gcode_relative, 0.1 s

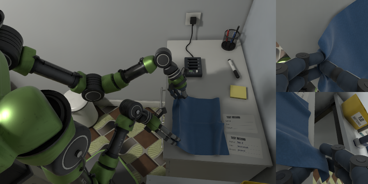R 421 -284 636, 25 -89 -39, -43 -46 78, 0, tips 0 -5 147, 12 5 149, -12 6 148. L 590 -135 636, 7 -5 -100, 9 -99 5, 0, tips 0 6 143, 12 -7 145, -12 -7 145. Camera 147 -516 1480, 30 51 -81, 77 -62 -11

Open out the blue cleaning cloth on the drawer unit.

T1 G91 G1 X-5.4 Y5.3 Z-4.0 A1.1 B0.3 C-0.8 S0.0
T2 G91 G1 X-5.1 Y5.1 Z-4.4 A0.8 B0.7 C0.0 S0.0
